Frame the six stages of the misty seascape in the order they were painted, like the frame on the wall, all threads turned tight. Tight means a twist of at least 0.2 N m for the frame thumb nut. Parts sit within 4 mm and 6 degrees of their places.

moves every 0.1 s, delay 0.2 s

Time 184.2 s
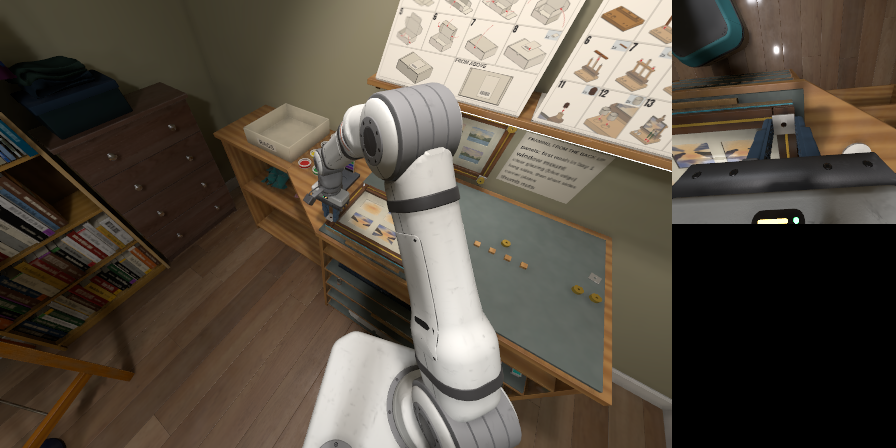C551 R497658384501600500418501558027e522540318

R501507500
R501508500
R500508500
R499507500
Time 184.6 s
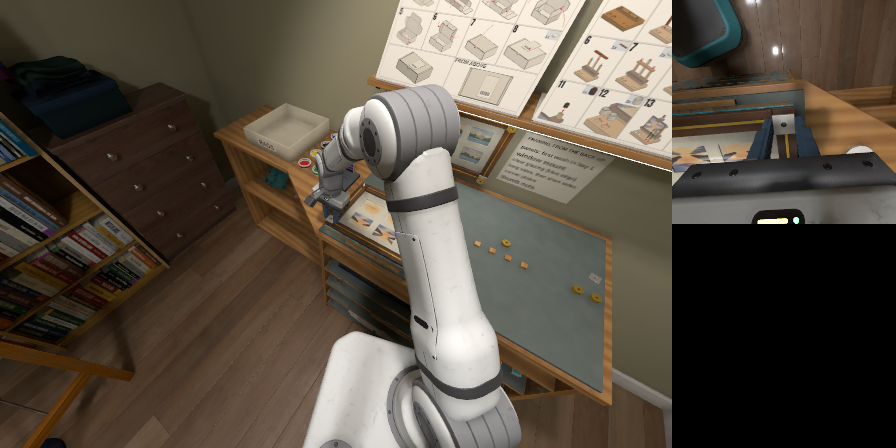C551 R497661384500600500418500558027e522541319

hold
R500501500
hold
hold
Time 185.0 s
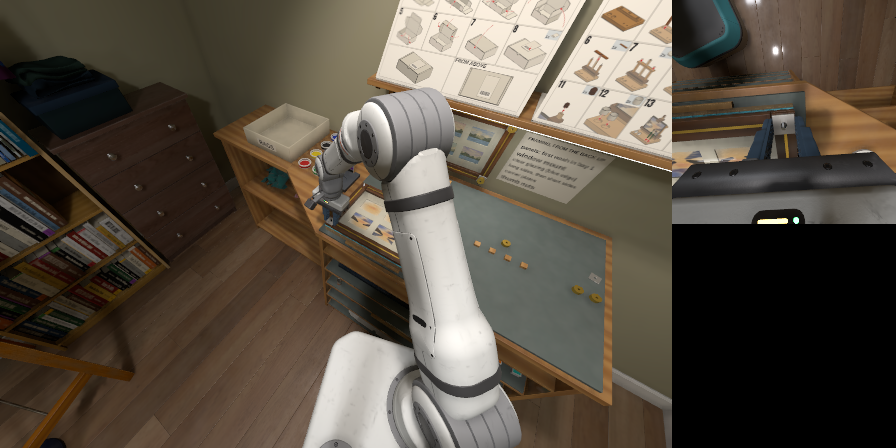C551 R497663384500600500418500558027e521543320

R500499500500500500510
R500499500500500500507
hold
hold
R500495500
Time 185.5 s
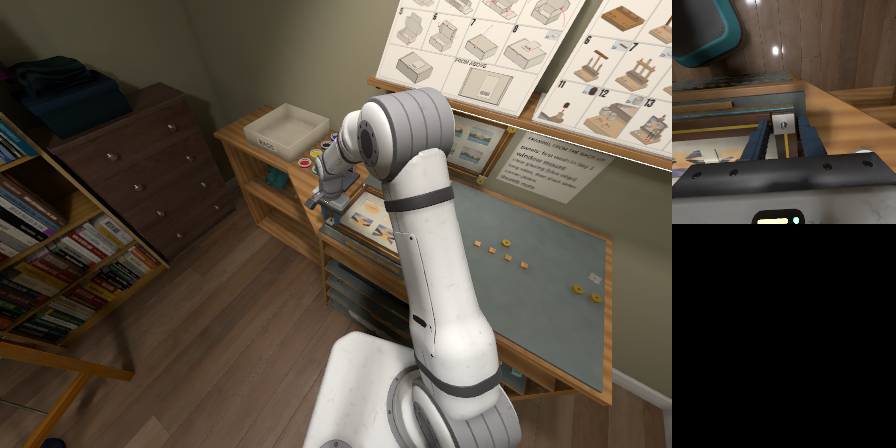C551 R497663384500600500418500558035e521542320

R501486500
R512481497500500500508
R532480492500501500500
R548486488500505500500
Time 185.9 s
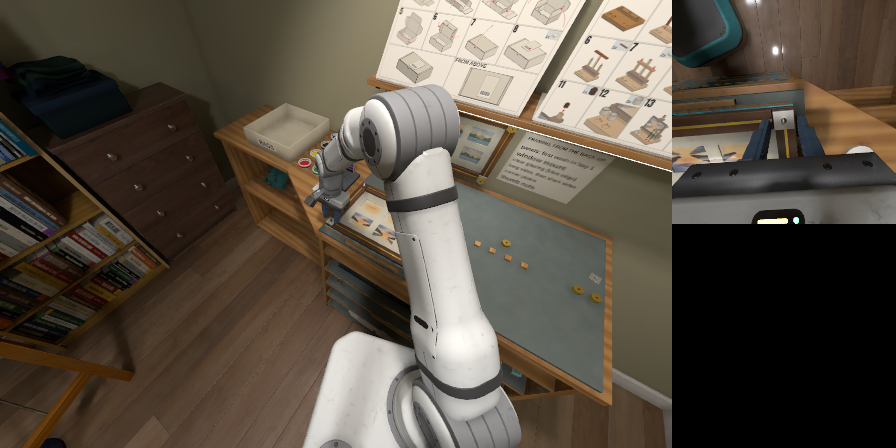C551 R498659384500600500418500558034e522541319

R558494486500508500500
R561500485499512500500
R562502485499516500500
R562501485500518499500
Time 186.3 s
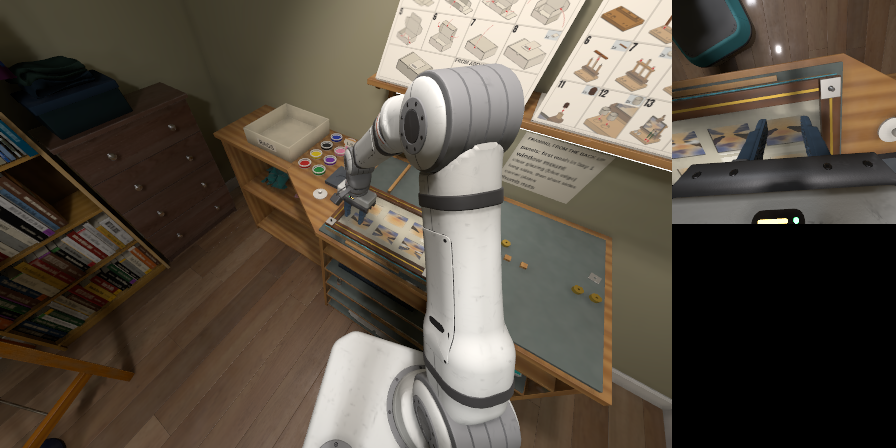C551 R519655379500600500424500565042e532534313

R562501484500518499500
R562501484500519499500
R563501485500519499500
R563502486500519499500
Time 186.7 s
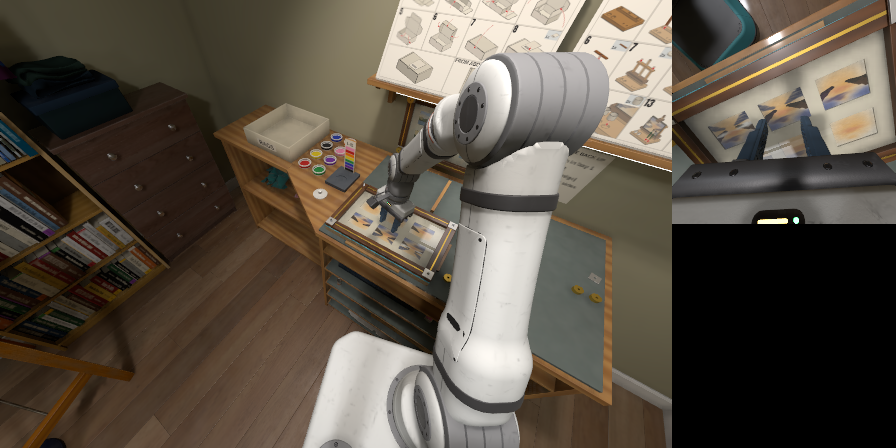C551 R547655372499600500444500583042e545530309

R562502485500519499500
R562501485500520499500
R563501485500520500500
R563502485500519500500
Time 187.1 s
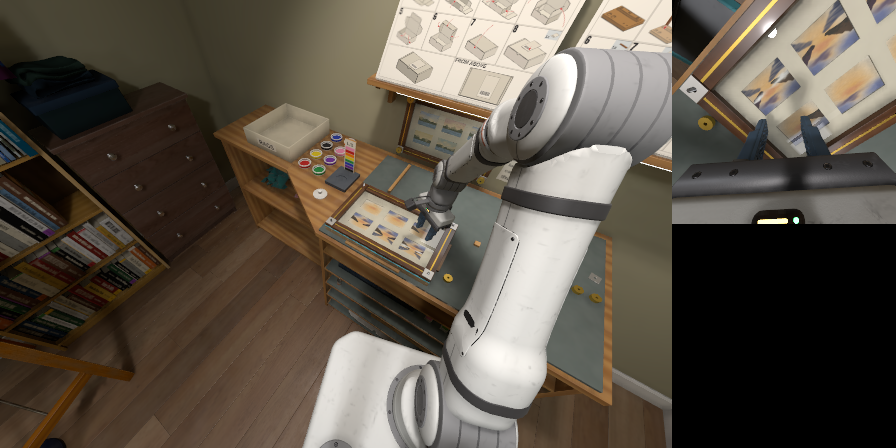C551 R574656365500600500470500595042e558528306

R563502485499519499500
R562501486499519499500
R562501486500519499500
R563501486500519499500
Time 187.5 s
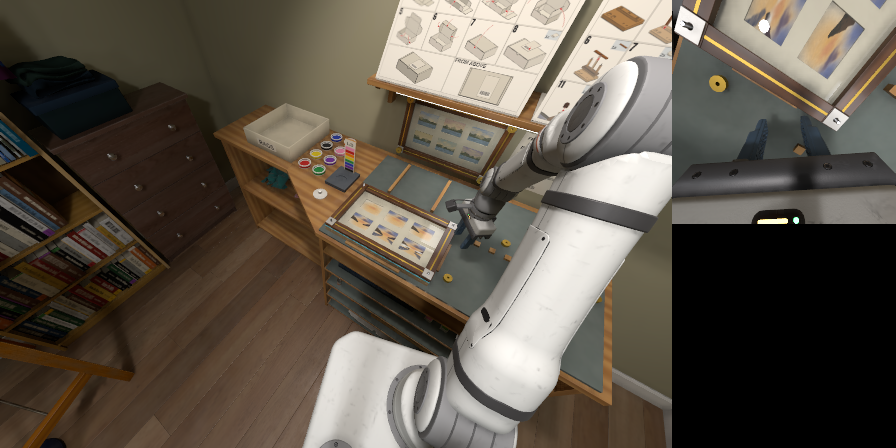C551 R601657358499600500500500600042e571530303

R563502485500519499500
R563502486500519499500
R563502486499519500500
R563501485499519500500
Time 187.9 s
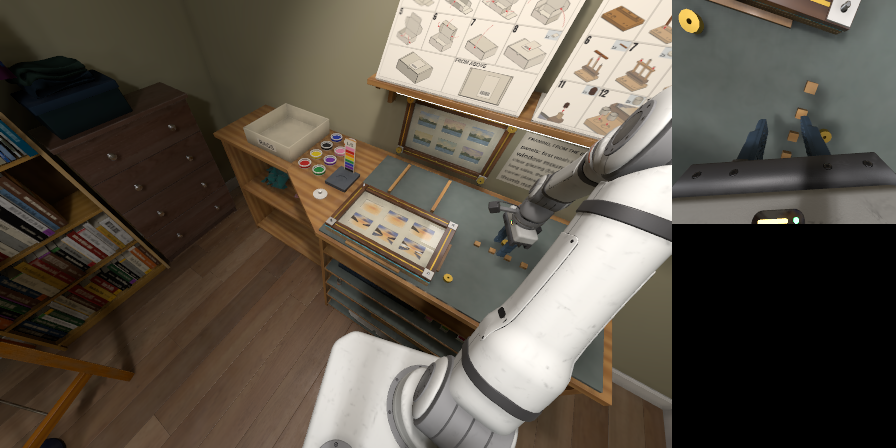C551 R629658352500600500528500596042e584533301

R562501485500519499500
R562501485500519499500
R562502486500519499500
R562502486500518499500
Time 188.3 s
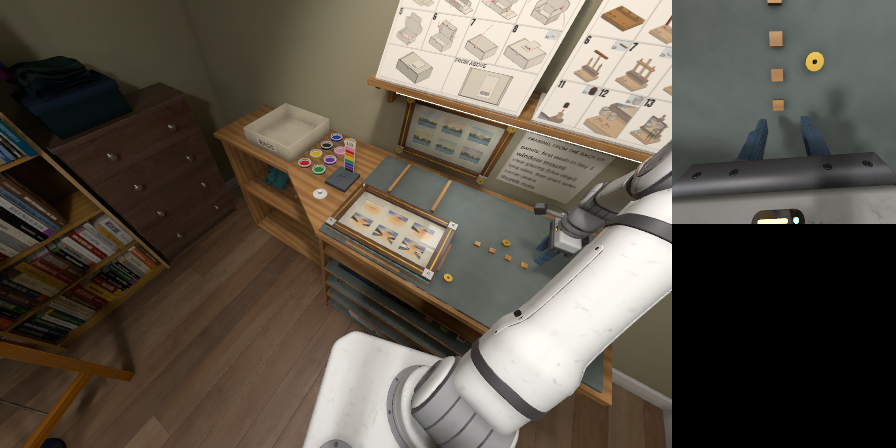C551 R656658345499600500555501584042e599541299

R562502485500516499500
R561502485500512500500
R559503486500508500500
R546507489500505499500
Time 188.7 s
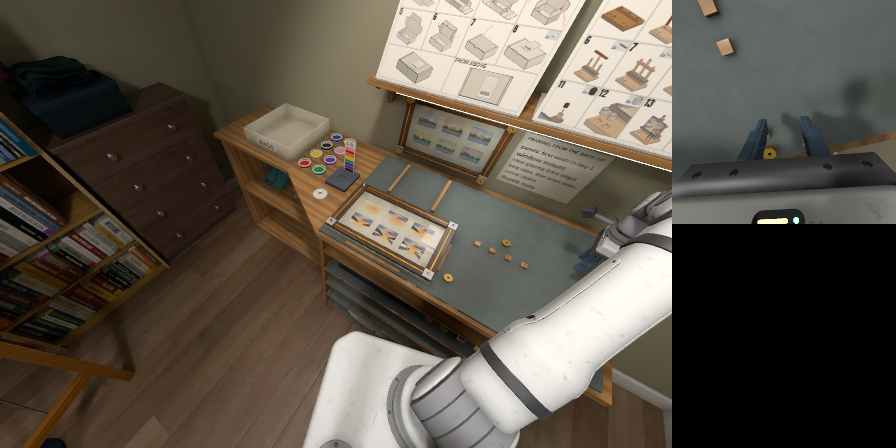C551 R683659338500600499574501567042e613552296

R525513494
R509512499
R502506500
hold
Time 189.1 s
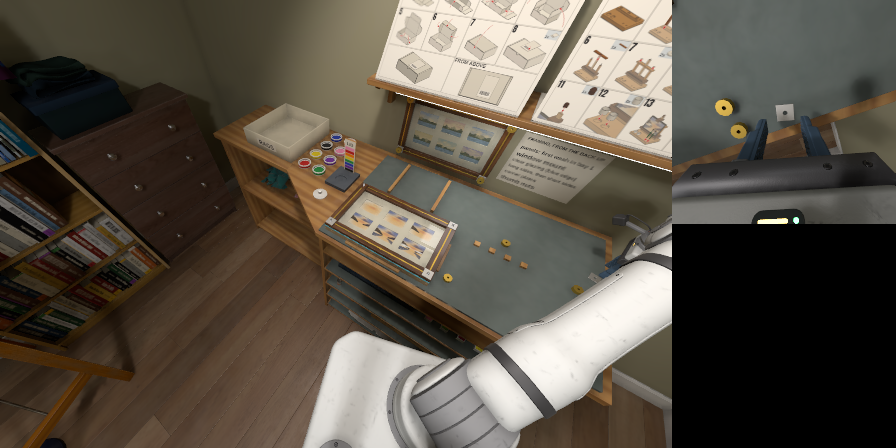C551 R700663334500600499578501562042e625566295

hold
hold
R500505501
R500510500
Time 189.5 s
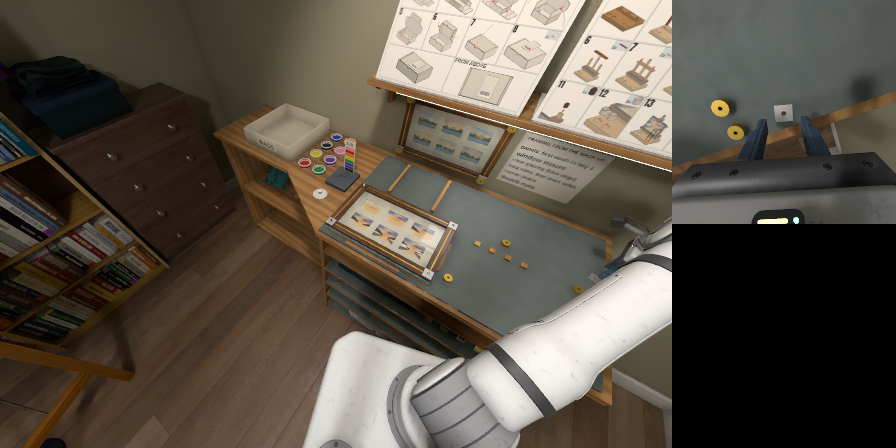C551 R700663334500600499578500562042e625567295

R499515500
R499517500
R500515500
R500511500
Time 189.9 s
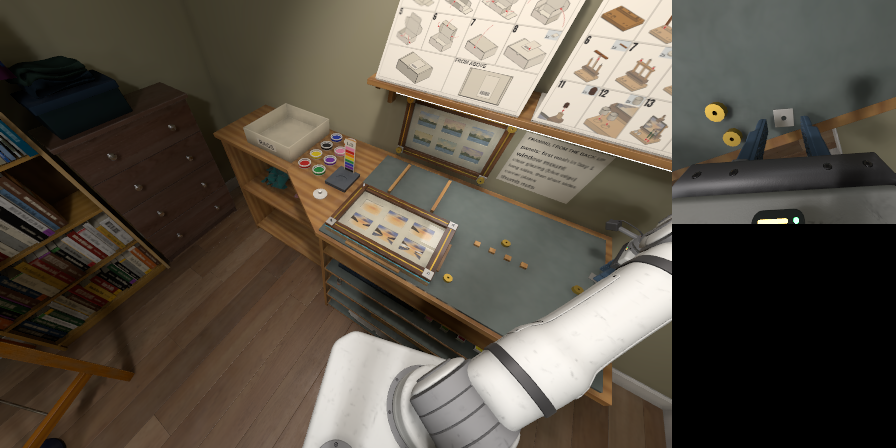C551 R700668334500600499578500562042e626569295

R500505500
hold
hold
R500500500500500500477
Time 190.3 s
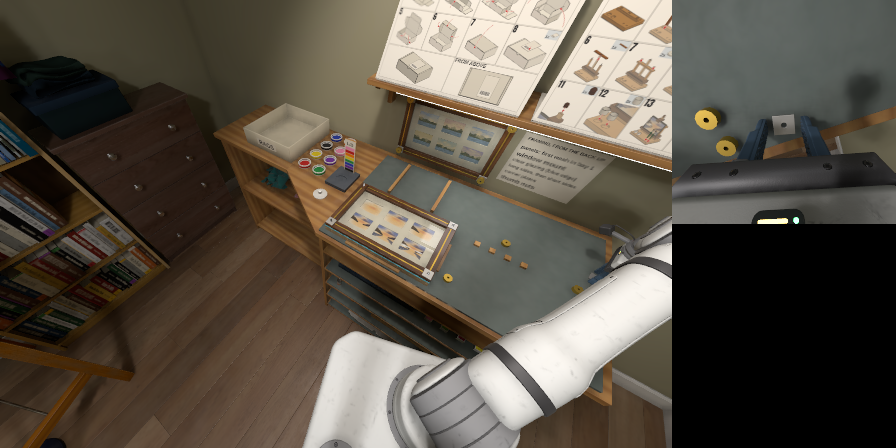C551 R700672334500600499578500562042e627571296

hold
hold
hold
hold
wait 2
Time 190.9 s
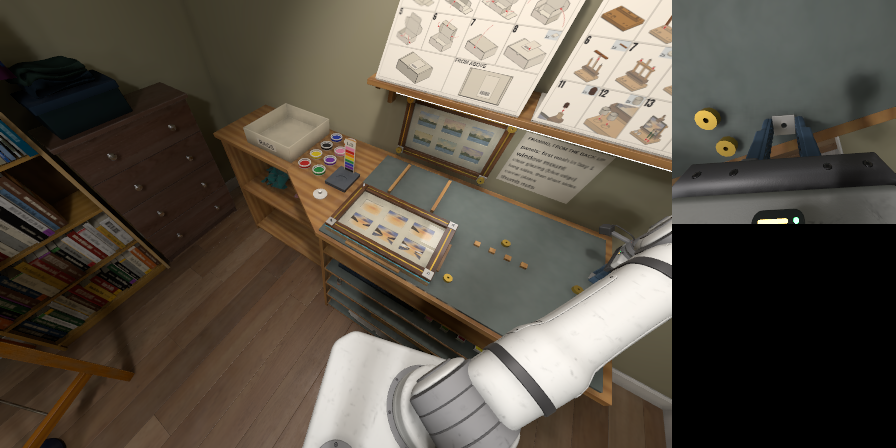C551 R700673334500600499578500562027e627571296

hold
R500490500
R496481502
R481477510500499500500
R464479520500497500500
R451485527500493500500
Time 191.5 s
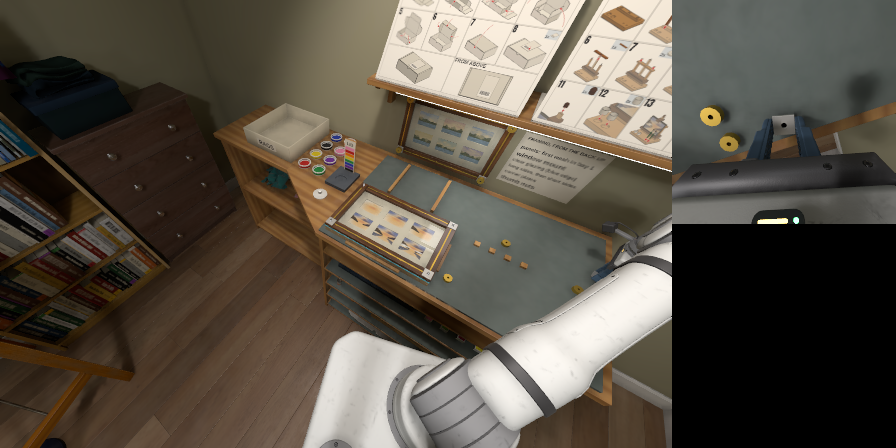C551 R699669335500600500578500562027e626569296

R445492529500488500500
R444496530500484501500
R443497531500482501500
R443497531500480501500
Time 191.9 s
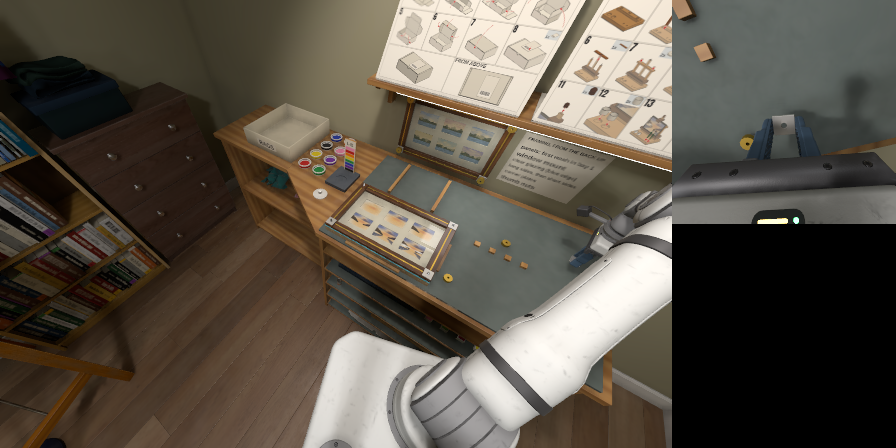C551 R680662345501600500571500570027e614556300

R444496531500479500500
R444496531500480500500
R443496531500480501500
R444497530500479501500
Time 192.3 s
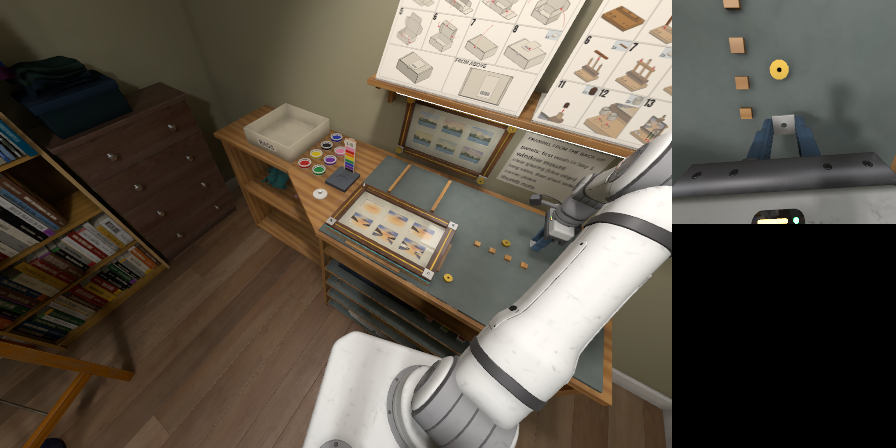C551 R655661359501600499547500588027e601548307

R444497530500479500500
R444497531500480500500
R443496531500480501500
R444496530500480501500
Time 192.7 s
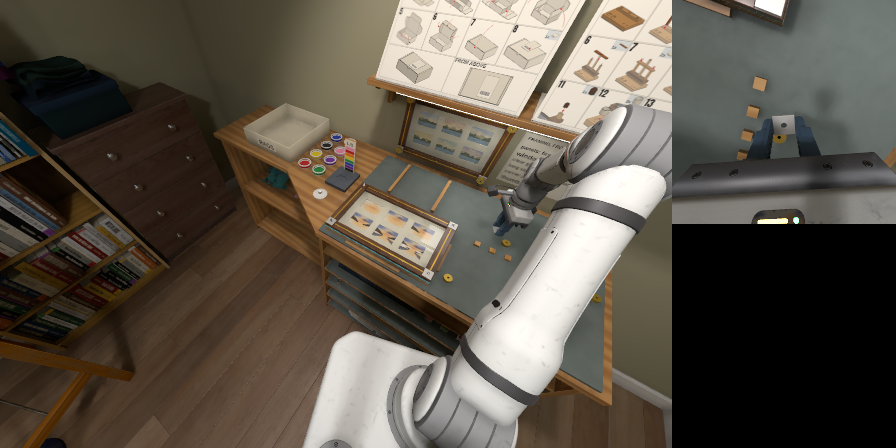C551 R630660373501600499517501598027e588544313

R444496530500480501500
R444496531501479500500
R444497531501479500500
R444497530500480501500
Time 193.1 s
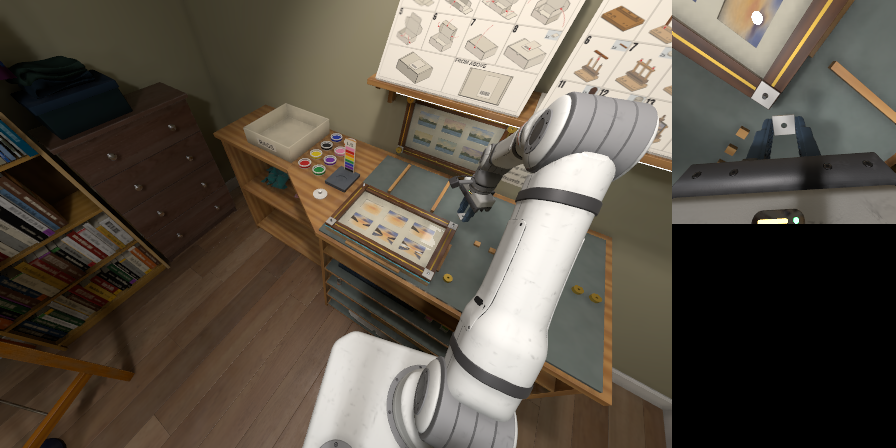C551 R606658386501600499487501599027e575543319

R444497531500480501500
R443497531500480500500
R443497530500480500500
R444496530500480501500
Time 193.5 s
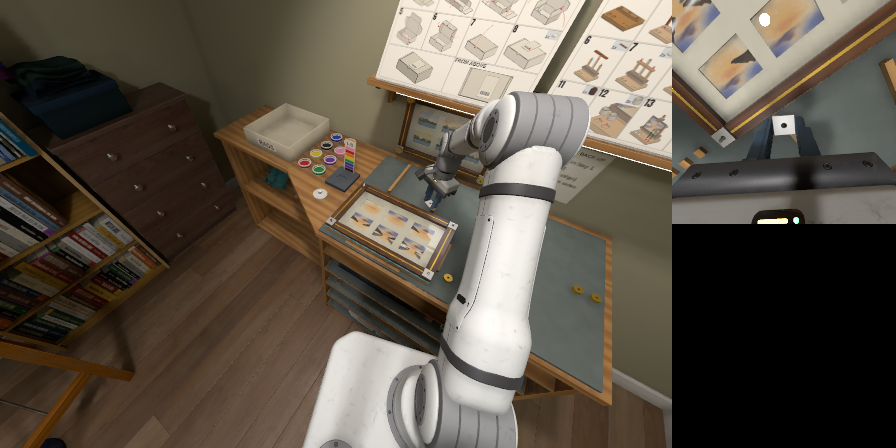C551 R581657400501600499456501590027e563546326

R444496531500480501500
R444497531501481500500
R444497530501484500500
R446497529500489501500
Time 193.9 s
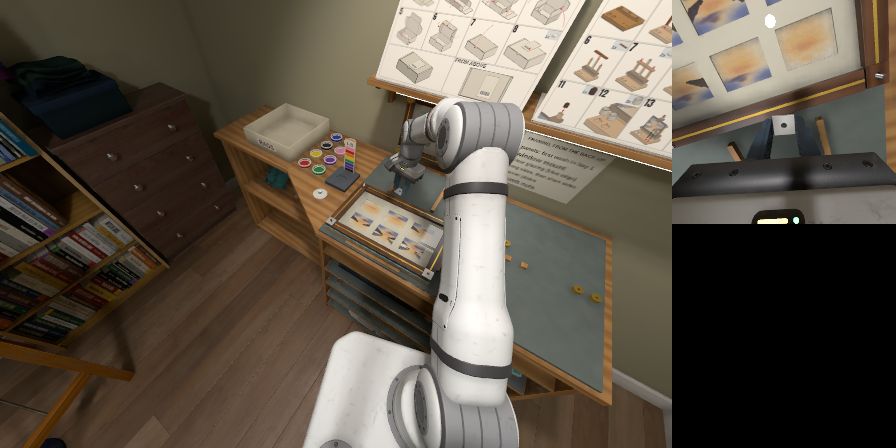C551 R556655414501600499431501572027e551553333

R451499527500493501500
R467507518
R485513508501499500500
R497510502
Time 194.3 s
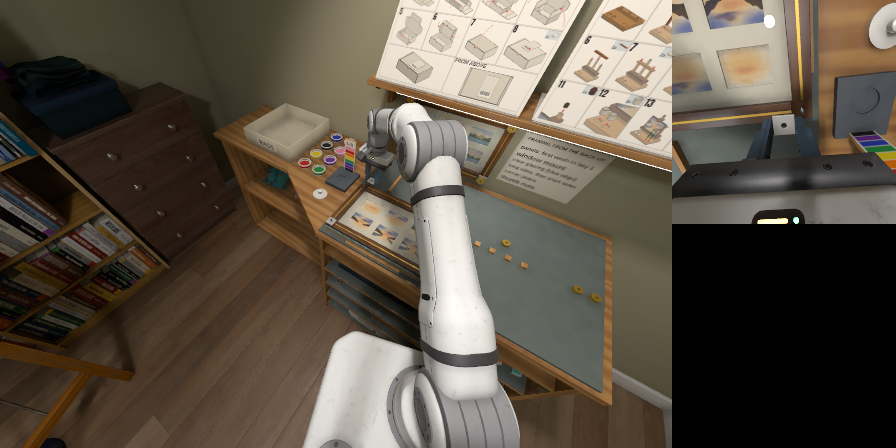C551 R533654427501600499419501559027e539564340

hold
hold
hold
R500502500
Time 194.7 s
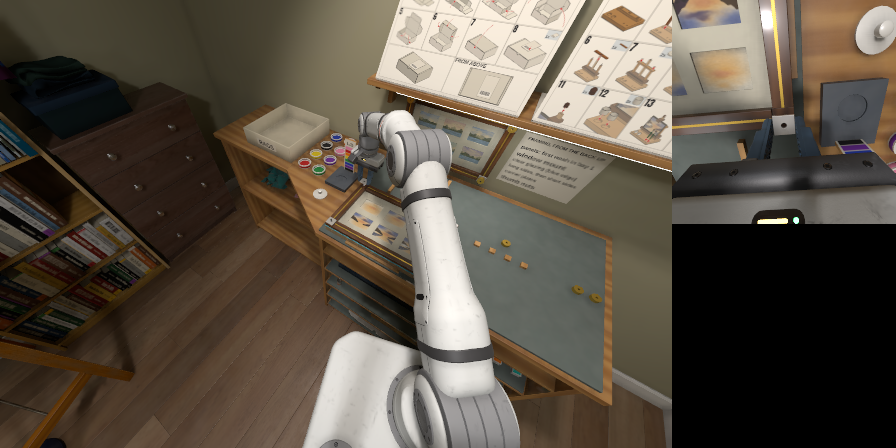C551 R529658429501600500418501558027e537568342

R500504500
R501506500
R501507500
R500509500
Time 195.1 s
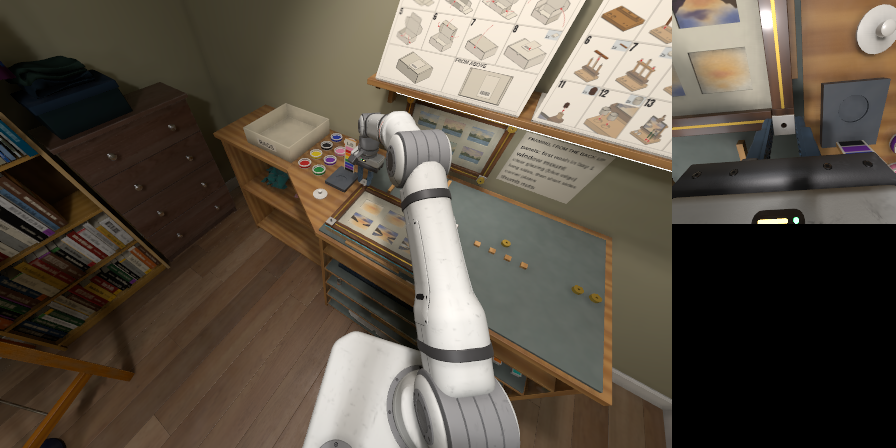C551 R529659429501600500418501558027e537568342

R500511500
R500507500
hold
hold
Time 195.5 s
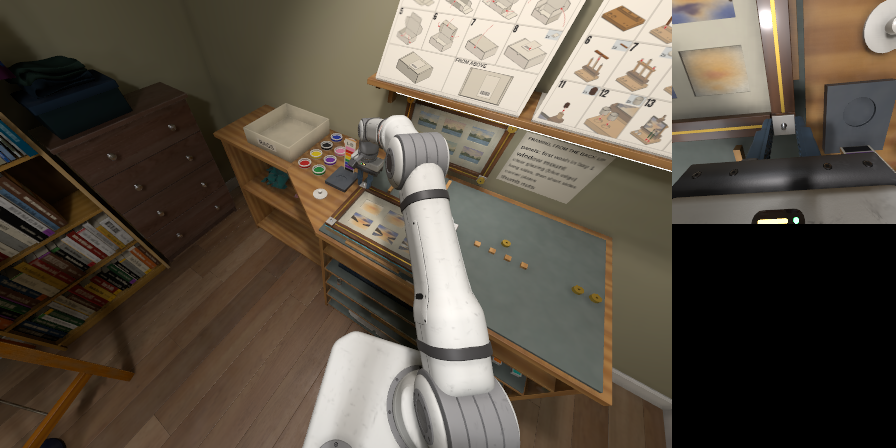C551 R529663429501600500418501558027e537570343

R500500500499500500510
R500498500500500500507
R500490499500500500500
R502482496500499500503
